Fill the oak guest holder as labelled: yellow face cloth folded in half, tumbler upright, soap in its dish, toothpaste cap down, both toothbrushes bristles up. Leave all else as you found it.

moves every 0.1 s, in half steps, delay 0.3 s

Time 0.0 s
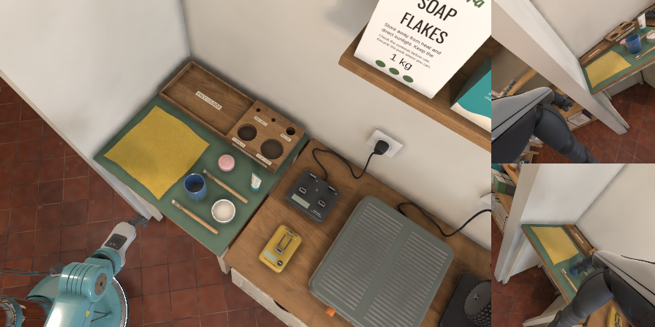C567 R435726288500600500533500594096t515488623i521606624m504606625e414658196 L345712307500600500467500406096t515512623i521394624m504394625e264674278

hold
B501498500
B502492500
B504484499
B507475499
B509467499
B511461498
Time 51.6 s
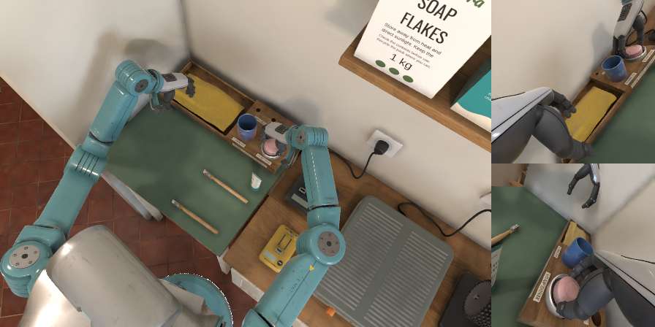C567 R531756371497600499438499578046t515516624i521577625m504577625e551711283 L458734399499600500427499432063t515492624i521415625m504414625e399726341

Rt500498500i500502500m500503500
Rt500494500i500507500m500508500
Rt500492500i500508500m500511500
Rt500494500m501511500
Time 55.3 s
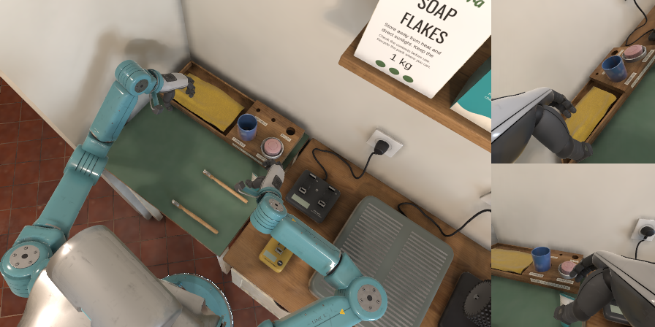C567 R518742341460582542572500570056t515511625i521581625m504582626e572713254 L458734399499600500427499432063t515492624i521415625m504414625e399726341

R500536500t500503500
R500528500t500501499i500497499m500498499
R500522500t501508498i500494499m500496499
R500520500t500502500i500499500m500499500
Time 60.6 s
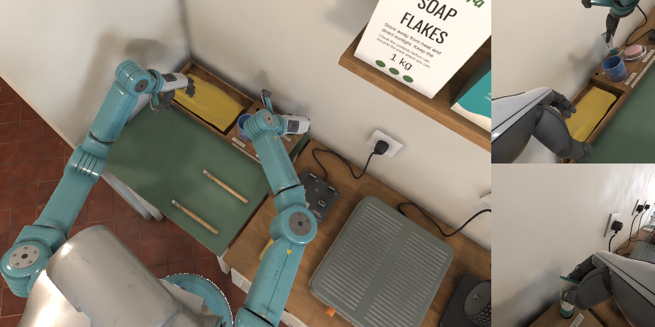C567 R548744387510582557598502481006t516535624i524554626m505558625e536709294 L458734399499600500427499432063t515492624i521415625m504414625e399726341

R502508499
R502510499
R500510500i493483492
R500510500
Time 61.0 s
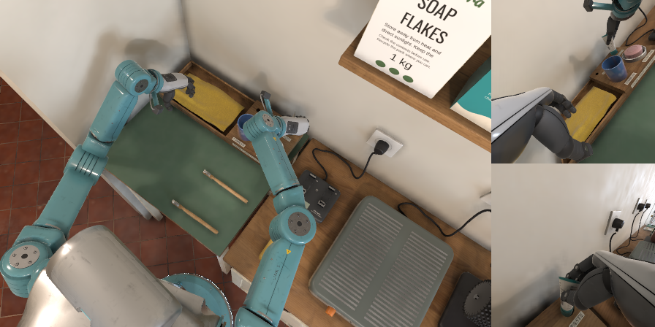C567 R548746387510582557598502481006t517534625i527552625m505557625e535711294 L458734399499600500427499432063t515492624i521415625m504414625e399726341

R500510500t506525490i495483492
R500508500i503485494m500495497
hold
Rt503525490i500484493m500496498
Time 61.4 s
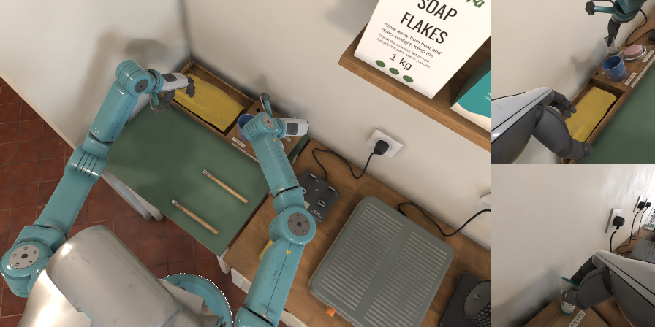C567 R548748387510582557598501481005t516534625i516554625m505555624e535712294 L458734399499600500427499432063t515492624i521415625m504414625e399726341

hold
Rt501525490i497483492
Rt500514495i497490496m500497499
Rt500501500i498499500m500499500
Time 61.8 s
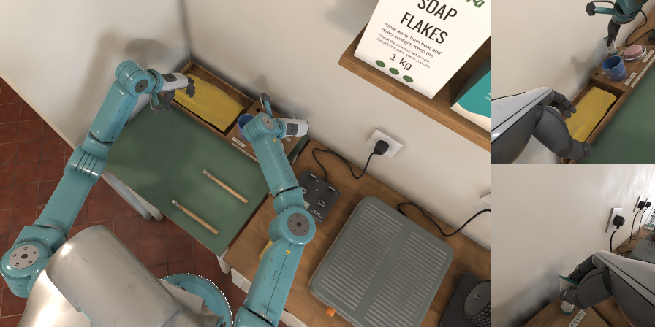C567 R548748387510582557598501481005t519534625i523554626m504555624e535712294 L458734399499600500427499432063t515492624i521415625m504414625e399726341

Rt500499500i498502500m500500499
R500504500t500499500i499502500m500501499
Rt500499500i500503500m500502500
Rt500498500i500503500m500503500
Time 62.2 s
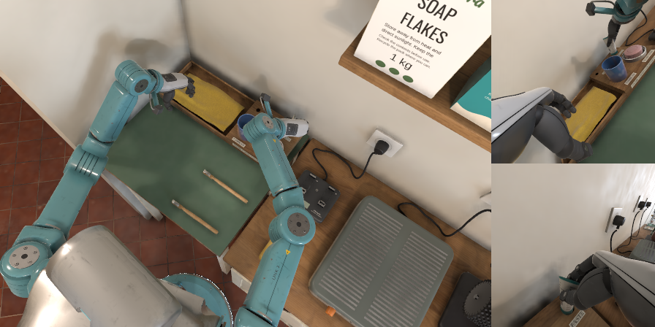C567 R548748387510582557598502481008t519533625i524554626m504556625e535712294 L458734399499600500427499432063t515492624i521415625m504414625e399726341

Rt499493499i500511499m500509500
Rt497491499i499513499m500512500
Rt497494500i498510500m500509501
Rt497498500
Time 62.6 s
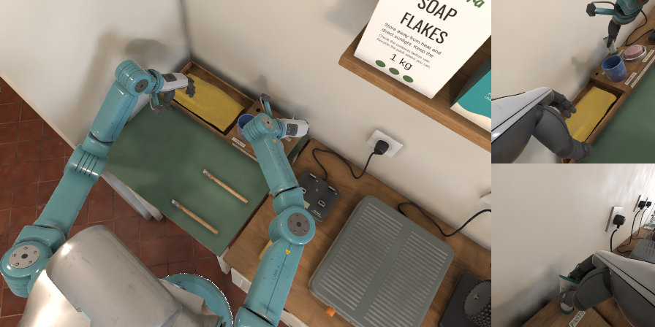C567 R548749387510582557598502481013t519530625i523558626m504559624e535712294 L458734399499600500427499432063t515492624i521415625m504414625e399726341

hold
hold
R500494500
R500480500
R499460498498500501500
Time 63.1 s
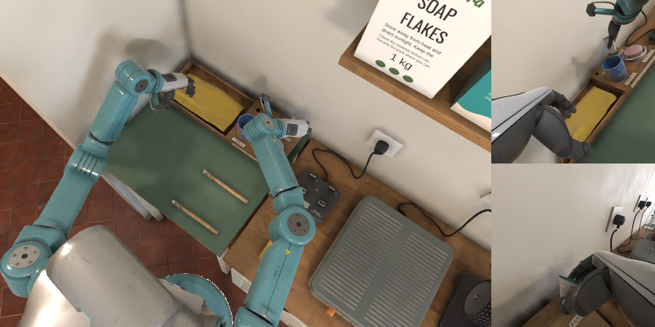C567 R548749387510582557598502481030t515524624i522569626m504569625e535712294 L458734399499600500427499432063t515492624i521415625m504414625e399726341

R499434492496496500500e514462498
R494430474490486498500e537462485
R485456443480470493500e563482465
R479480420473458492500e579492450
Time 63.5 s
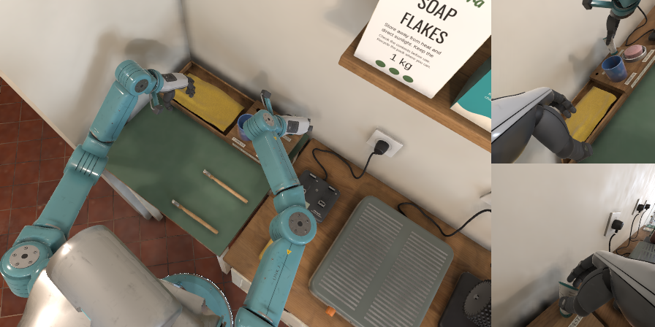C567 R548743387509582556598502481030t515524624i521569626m504569625e535710294 L458734399499600500427499432063t515492624i521415625m504414625e399726341

R478492412470454491500e575492445
R476494412468452490500e563490448
R474494413468452490500e552488452
R474494413468454492500e545486453
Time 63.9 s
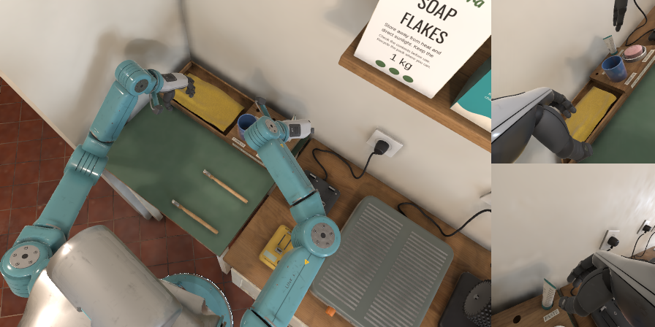C567 R544734371501591542599495510030t515524624i521569626m504569625e551704284 L458734399499600500427499432063t515492624i521415625m504414625e399726341

R474494413468454492500e538484456
R475494415468454490500
R475496419468456492500
R480496432474464494500
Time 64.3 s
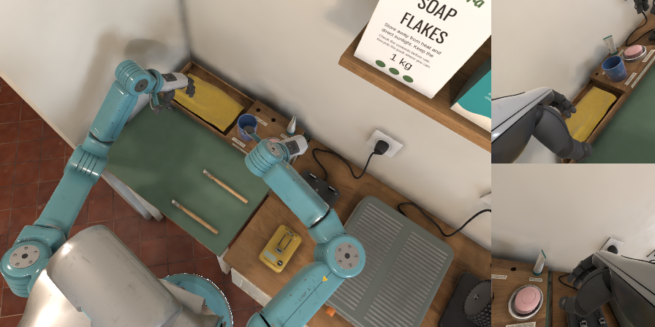C567 R539733354497597523591493540030t515524624i521569626m504569625e559702276 L458734399499600500427499432063t515492624i521415625m504414625e399726341

R485498454481476497500e512480482
R492498475488486498500
R496498491
hold
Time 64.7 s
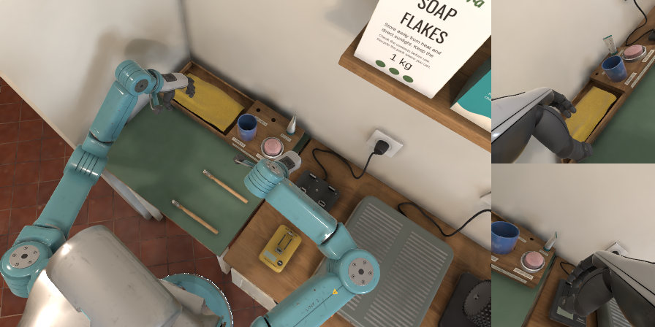C567 R534732337500600503575498566030t515524624i521569626m504569625e565700268 L458734399499600500427499432063t515492624i521415625m504414625e399726341

hold
hold
R500502500 B499492493
B497478480
B494464467
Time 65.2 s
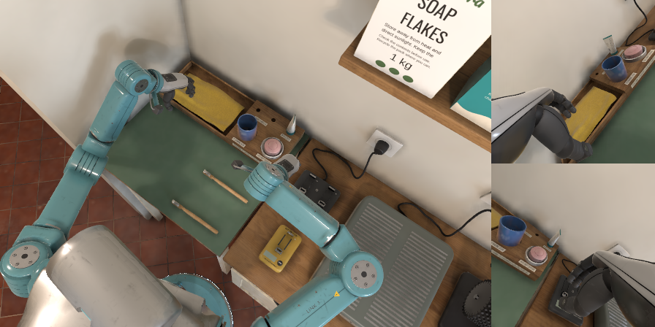C567 R533732335500600499573500569030t515524624i521569626m504569625e566698267 L458734399499600500427499432063t515492624i521415625m504414625e399726341

B492453458
B491448453
B491450454
B492457460
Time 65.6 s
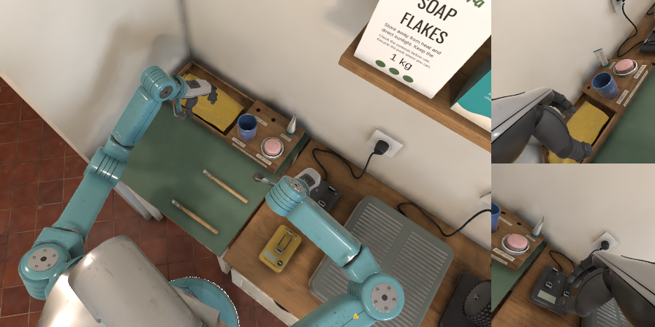C567 R555732318500600499579500562030t515524624i521569626m504569625e581698248 L486734389499600500421499439063t515492624i521415625m504414625e422726337

B494468470
B497482484
hold
hold
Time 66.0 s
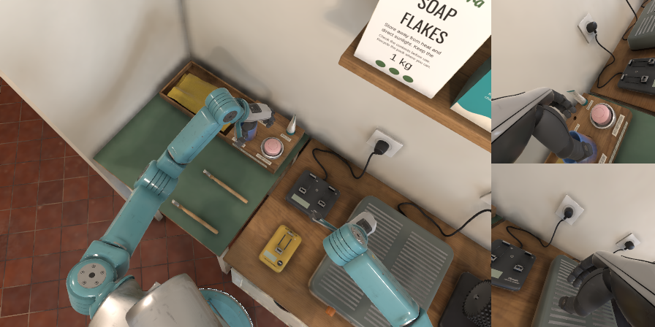C567 R580732294500600500585500552030t515524624i521569626m504569625e597698224 L520734372499600500414499448062t515492624i521415625m504414625e447726329

hold
hold
hold
hold
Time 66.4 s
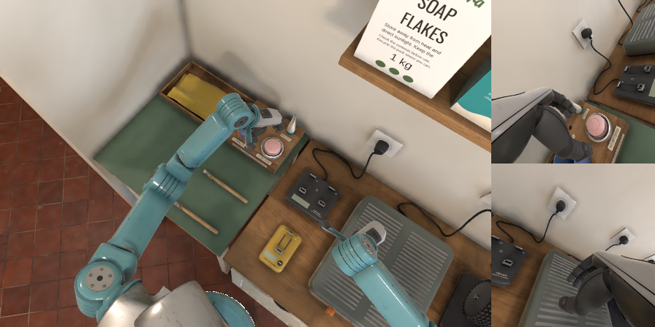C567 R582732291500600499586500551030t515524624i521569626m504569625e600698217 L524734370499600500414499450062t515492624i521415625m504414625e454726326

hold
Li500499500m500501500
Lt500505501i499494501m500512496
Lt500512500i497487500m500533479
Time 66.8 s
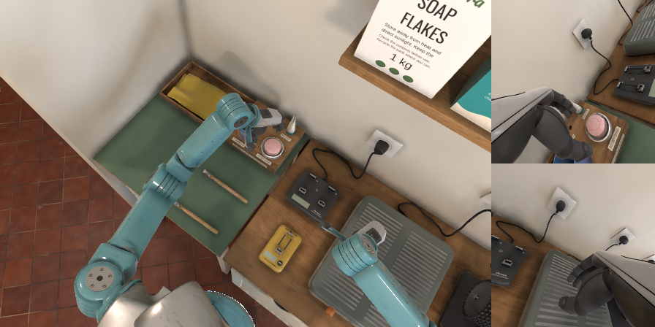C567 R583732291500600499586500551030t515524624i521569626m504569625e600698217 L524734370499600500414499450062t515492624i521415625m504414625e454726327

Lt500517499i495484499m501538461
Lt500515498i495487498m502527457
Lt500510498i497492498m502511470
hold
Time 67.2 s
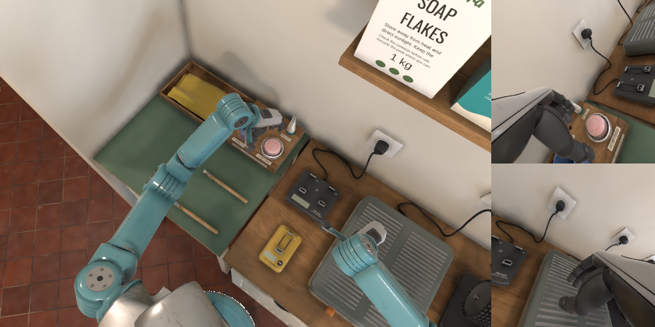C567 R583732290500600499586500551030t515524624i521569626m504569625e600698217 L524734370499600500414499450063t515499625i519405626m504438613e454726327

Lm500501495
Lm500500498
hold
R495498504500498500500 L497502499t500489502i500505502
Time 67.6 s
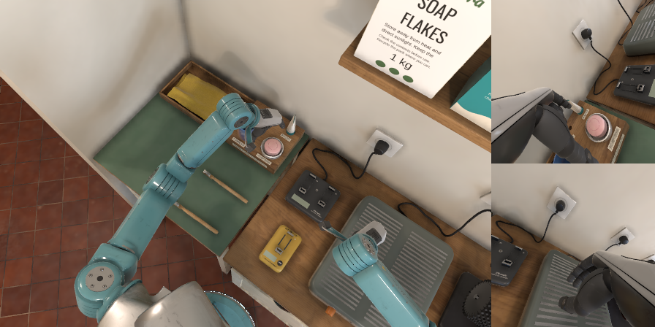C567 R583732290500600499586500551030t515524624i521569626m504569625e600698217 L524734370499600500413499450072t515512623i515394624m506457575e454726327

R485492511500494500500 L491506495497498499500t500484502i500511502
R467482520500486500500 L487510490497496497500t500484498i500511501
R447470533500478500500 L484512487496494495500t500488493i500511498
R432462544500470500500 L479518485493492494500t500490487i500511492
R423458550500466500500 L470526480492490492500t501490485i500513485
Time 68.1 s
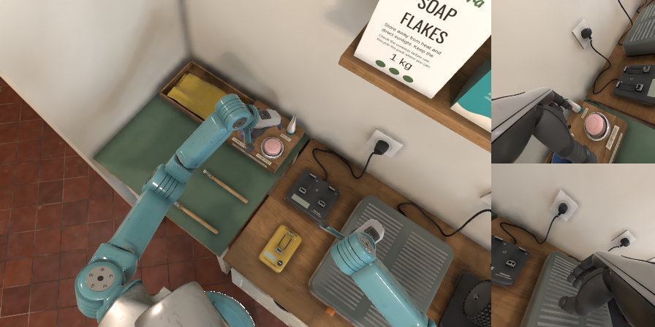C567 R581731292500600499584500554030t515524624i521569626m504569625e600697218 L523735369500600499414499449057t515501625i515402626m506456574e453727326

R423458550502466499500e469472550 L464530476491490493500t501490488i501512484
R426460546503468501500e467472546 L462530472490488491500t501487494i501510490
R440468538501474502500 L461530473490486491500i501510496
R459480526500482500500 L460534471490486491500t500496499i500506499
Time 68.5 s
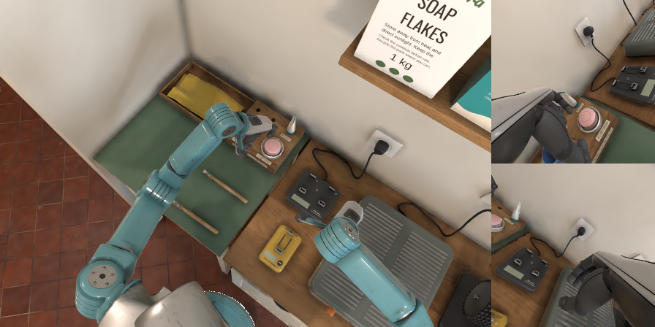C567 R566722302500600499570500571030t515524624i521569626m504569625e595694229 L518739365505600495418501443034t516486611i516419614m506456574e448734325

R478488516500490500500 L459536469487488490500i500505500
L459536469487488490500i500504500
L457534470490486491500
L459534469490486491500t501497500i500502500
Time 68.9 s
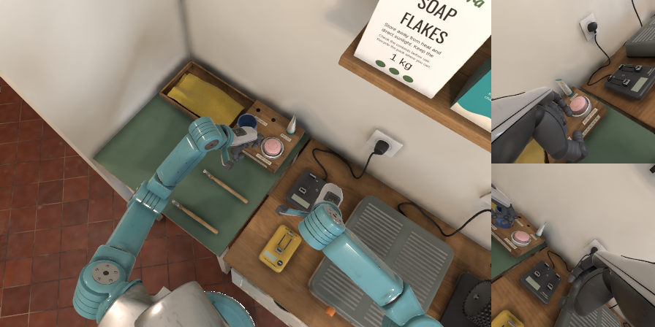C567 R554716309500600499557500582030t515524624i521569626m504569625e589689237 L510746358513598488424502435018t516476607i517430608m506456574e439744321

L460534471488488492500t501496500i500501500
L461534473488488492500t500499500i500502499
L462532472490488491500t500496499i501506498m500500497
L462532472490488491500t500501500i500501500m499500500
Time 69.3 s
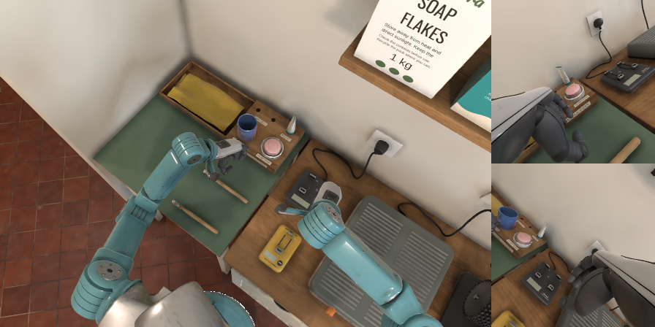C567 R554716309500600499556500583030t515524624i521569626m504569625e588689238 L501753352522596482431502428016t517476606i517433608m506456574e429754313

L469530478492490492500t500497499i500503499m500500499
L481526486494494496500t500500501i499497501m500500502
L491520493
R500500500 L494518496497498499500
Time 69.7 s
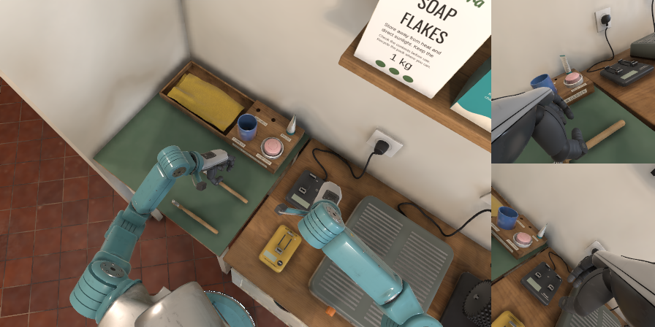C567 R554716309500600500557500582030t515524624i521569626m504569625e588689238 L493760346530592477438501422012t517473606i518436607m506457573e420761304

L497514497i500499500
hold
hold
hold
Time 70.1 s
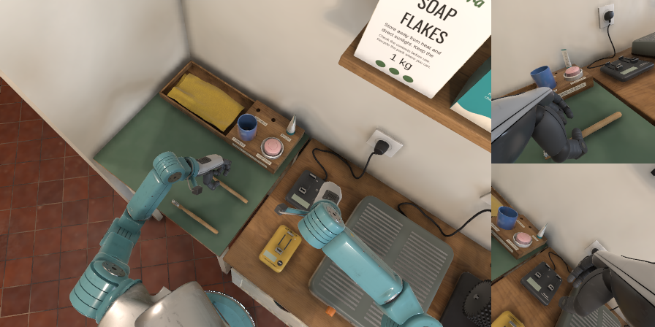C567 R554716309500600499557500582030t515524624i521569626m504569625e588689238 L491765344532591475440500420013t517473607i517434608m506457574e416764299

L500510500
L498522501
L497536499
L499544498
L499540498
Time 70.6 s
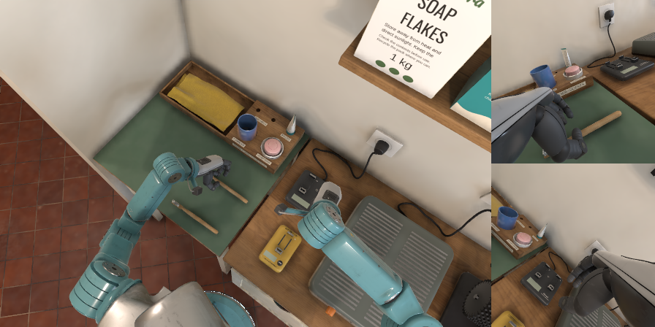C567 R554716309500600500557500582030t515524624i521569626m504569625e588689238 L491766344532591475440500420013t517473607i517433607m506457574e416764298

L500528500
hold
L500504500
hold
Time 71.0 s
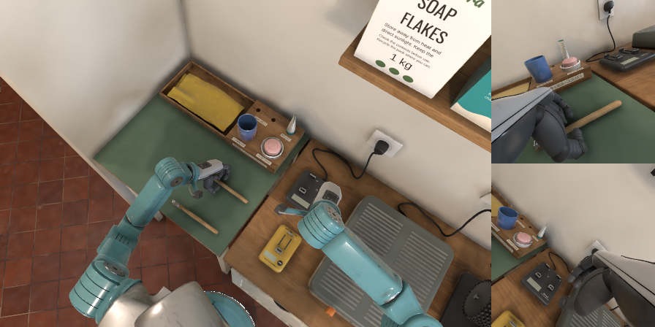C567 R554716309500600500557500582030t515524624i521569626m504569625e588689238 L490775344532591475440500420013t517473607i517433607m506457574e414767293

hold
Lt500495500i500505500
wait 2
Lt500497500i500505500
Li501505500
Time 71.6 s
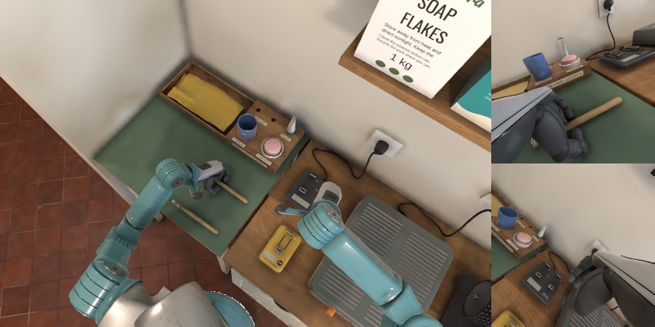C567 R554716309500600500557500582030t515524624i521569626m504569625e588689238 L490775344532591475440500420011t517472606i518435608m506457574e414767293

Lt500498500i501505500
Lt500497500i501505500
Lt500496500i500503500
L500502500t500498500i500499500
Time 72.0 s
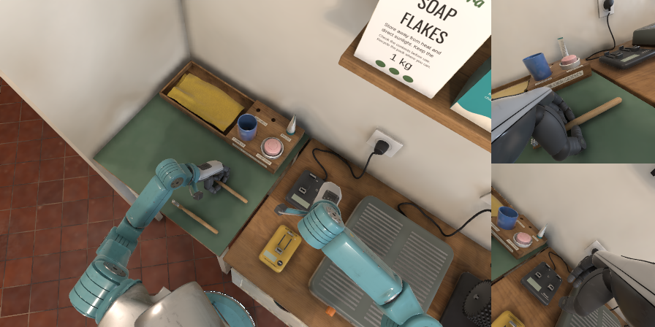C567 R554716309500600500557500582030t515524624i521569626m504569625e588689238 L490775344532591475440500420005t518468606i518441608m506457574e414767293

Lt500499499i500502499m500500499
Lt500497498i501505497m500500497
Lt500495497i501507496
L500496500i501506497m500500497
L500486500t500496498i501504498m500500497
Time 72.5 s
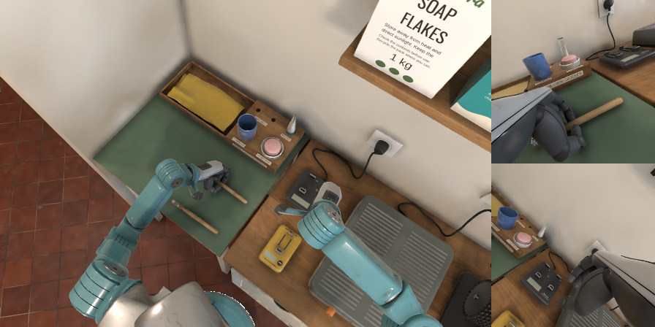C567 R554716309500600500557500582030t515524624i521569626m504569625e588689238 L490775344532591475440500420002t518467606i519443608m506457573e414767293

L501464502504504500500t500498499i500503499m500500497
L501440502510506502500m500500497
L503418501516510506500m500500497e514476544
L504404500525516509500e517468556
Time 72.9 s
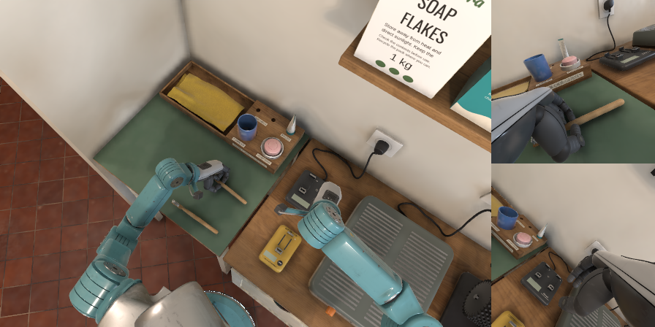C567 R554716309500600499557500582030t515524624i521569626m504569625e588689238 L490773344532591475440500420000t518466606i519444607m506456570e414766293

L505396502532522510500i501504498m500499498e515458563
L505394502535522511500
L505394502535522511500t500498499
L505396502534522509500e509430568
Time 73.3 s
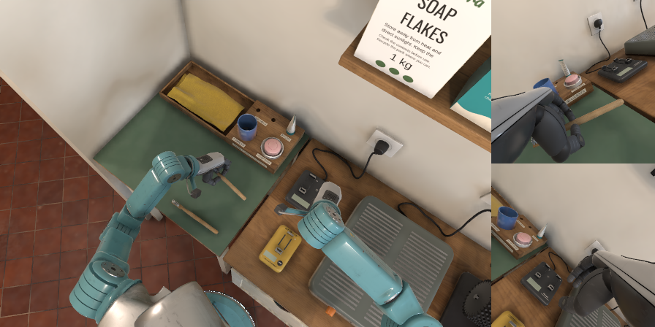C567 R554716309500600499557500582030t515524624i521569626m504569625e588689238 L491755344526596488432509427001t518466606i519444608m506456567e416761302

L508400510535524511500e502420566
L513404521538524512500e509422559
L523420540542526513500
L534442560542528513500t500497499
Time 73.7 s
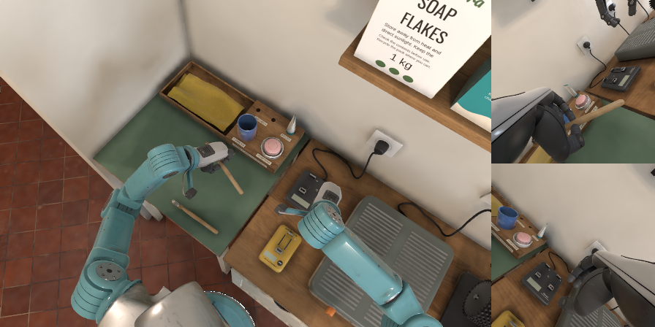C567 R554716309500600499557500582030t515524624i521569626m504569625e588689238 L492732346518598510420520444001t518466606i519444608m506455566e420749317

L539466577541526511500i500505498m500500499
L541486587539524510500t501496498i501506497m500500498
L544498590537522511500t501495498
L544502590536522509500t500494497i501506497m500500498
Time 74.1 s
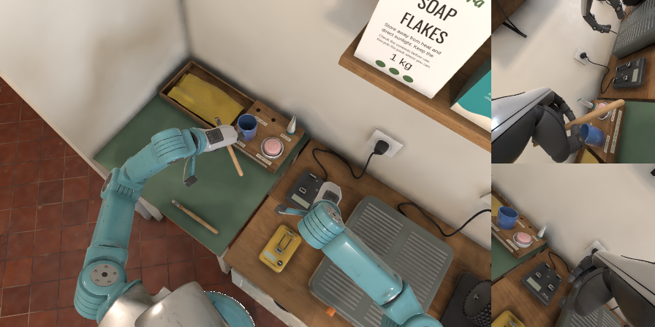C567 R554716309500600500557500582030t515524624i521569626m504569625e588689238 L497717357513592537409525468001t518466606i519444608m506455566e423734327

L544504590536522509500t500494497
L543506593536522509500
L543508593536522509500
L545512592539522510500
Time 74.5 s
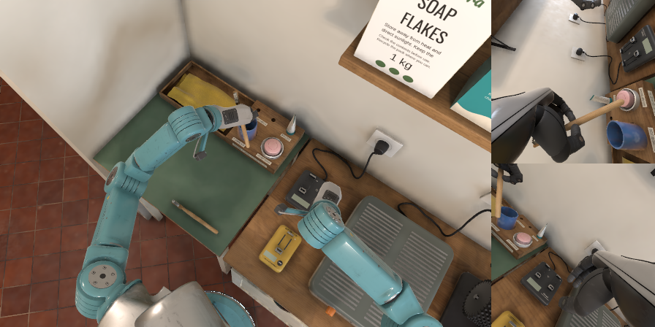C567 R554716309500600500557500582030t515524624i521569626m504569625e588689238 L507715377514580558403523491001t518466606i519444608m506455563e427729330

L543526586540524512500
L537546578541526511500
L527568560541524509500
L515584537534520509500
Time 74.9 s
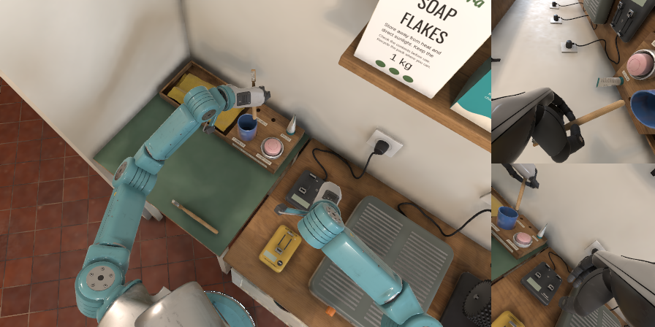C567 R554716309500600500557500582030t515524624i521569626m504569625e588689238 L516716398519563575402515513001t517466606i519444608m506455563e433725331

L507578517525514507500
L502556506512508504500t501496498i501505497
L502532499t501498499i501503498
Lm500500501
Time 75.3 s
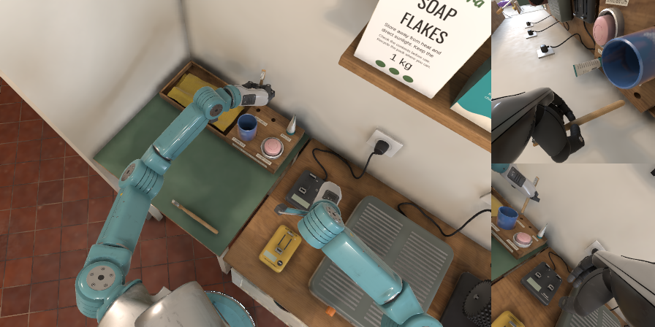C567 R554716309500600499557500582030t515524624i521569626m504569625e588689238 L522730410528543586405501531001t517466606i519444608m506455563e437727330

L500502500m500500502
hold
Lm500500502
hold
